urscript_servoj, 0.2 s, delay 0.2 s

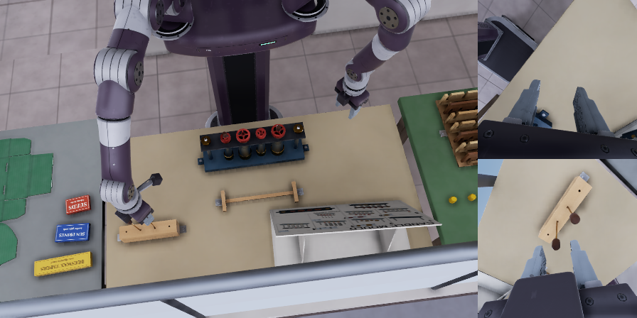R joints 18 59 21 59 0 42 27, 540 -339 1006, -1 1 -100, -71 -70 0, 39. L joints 34 45 41 112 0 -17 -94, 247 314 930, 0 0 -100, 86 51 0, 50. Torso joints 910. Base. Camera 921 -52 2162, -41 0 -91, 12 99 -5
servoj([0.3075, 1.0235, 0.3673, 1.0237, 0.0055, 0.7385, 0.4768]) # right
rq_move(150) # right
servoj([0.5931, 0.7791, 0.7207, 1.9471, 0.0027, -0.3044, -1.6364]) # left
rq_move(120) # left
set_torso([0.910])
set_base([0.000, 0.000, 0.0000])

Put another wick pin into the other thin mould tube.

servoj([0.3009, 1.0510, 0.3728, 1.0103, 0.0017, 0.7151, 0.4860]) # right
servoj([0.5921, 0.7794, 0.7201, 1.9465, 0.0036, -0.3031, -1.6363]) # left
set_base([0.000, 0.000, -0.0001])
